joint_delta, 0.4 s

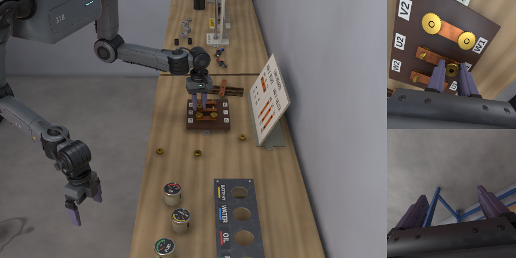R joints -30 -6 9 115 3 -85 -14, 250 -290 833, 0 0 -100, 0 100 0, 94. L joints -13 2 5 106 39 -94 85, 334 333 858, 0 0 -100, -78 -62 0, 26. Torso joints 571. Base. Camera 927 -953 1775, -35 73 -59, 90 43 -1

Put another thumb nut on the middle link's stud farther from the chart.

L488465566513266509111474 B500500500
